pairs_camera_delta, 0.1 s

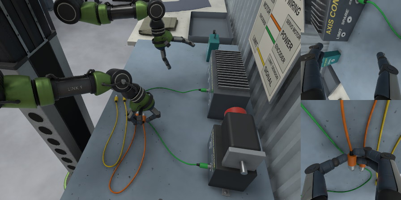R -24 89 775, 4 70 71, -100 4 2, 11, tips 0 -14 128, 12 12 130, -12 17 130. L 139 -211 904, 73 50 46, -67 66 35, 126, tips 0 75 145, 12 -74 147, -12 -74 147. Base. Camera 645, -4 -70 -71

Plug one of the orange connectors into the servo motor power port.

R: position x=+4 y=-4 z=-10 rotation rx=+0.5 ry=+1.3 rz=+0.1 grip=-11 thumb thumb_x=+0 thumb_y=+11 thumb_z=-6 index index_x=+0 index_y=-7 index_z=-4 middle middle_x=+0 middle_y=-9 middle_z=-5 | L: position x=+0 y=+0 z=+0 rotation rx=-0.1 ry=+0.0 rz=+0.0 | base forward=+0 left=+0 turn_left=+0.0
